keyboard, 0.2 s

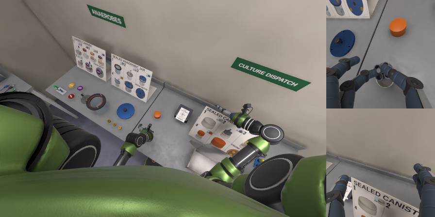R 394 614 312, 9 57 82, 99 -1 -10, 126, tips 0 -75 146, 12 74 147, -12 74 147. L -122 866 264, -13 77 63, 90 35 -25, 21, tips 0 9 144, 12 -49 146, -12 -10 144. Base. Camera 1789, 0 89 45, 100 0 0

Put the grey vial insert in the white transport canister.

L> a3 f8 s6 x15
